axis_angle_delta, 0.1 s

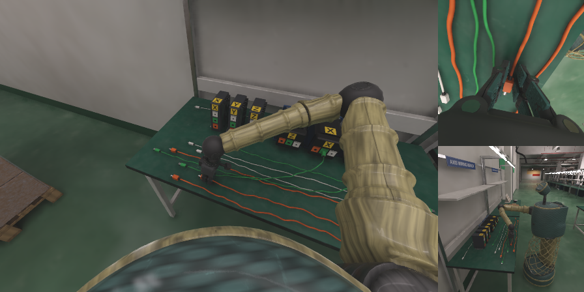R 537 -18 22, 8 13 -99, -86 51 0, 18. Base. Head -8 47. Camera 129 -12 675, 68 -9 -73, -14 -99 0

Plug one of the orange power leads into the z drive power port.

position: 1.0 -0.6 2.0; rotation: 0.91 -0.22 0.34 0.1; gripper: 0.0
base: 0.0 0.0 0.0
